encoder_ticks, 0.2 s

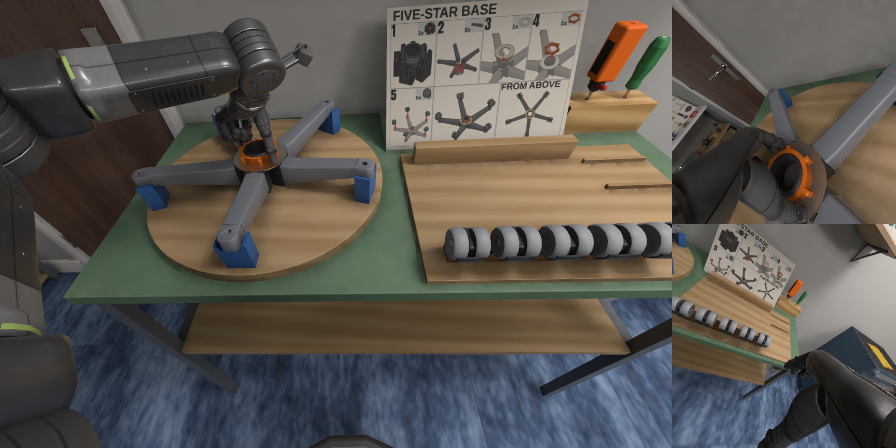R joints 127 88 -61 127 -79 105 -139, 328 -361 254, 0 0 -100, 100 0 0, 96, tips 15 -12 123, 21 106 124, 4 106 125, -13 107 122, -28 104 102. L joints 127 51 -116 91 70 -93 103, 576 392 97, 0 0 -100, -40 -91 0, 84, tips 15 1 125, 23 -101 126, 6 -94 125, -10 -40 66, -21 -39 60. Torso joints 172. Base. Head 22 39. Camera 161 31 430, 60 29 -75, 36 -93 -7
3490,3048,1355,3494,1148,3240,462,96,15,-12,123,21,106,124,4,106,125,-13,107,122,-28,104,102,3491,2625,730,3084,2849,989,3217,84,15,1,125,23,-101,126,6,-94,125,-10,-40,66,-21,-39,60,172,0,0,2048,2296,2489

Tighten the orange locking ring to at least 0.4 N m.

3490,3048,1356,3494,1148,3240,462,96,15,-12,123,21,106,124,4,106,125,-13,107,122,-28,104,102,3492,2628,730,3086,2848,991,3212,80,15,-2,125,23,-104,125,6,-89,125,-10,-40,66,-21,-39,60,172,0,0,2048,2295,2488
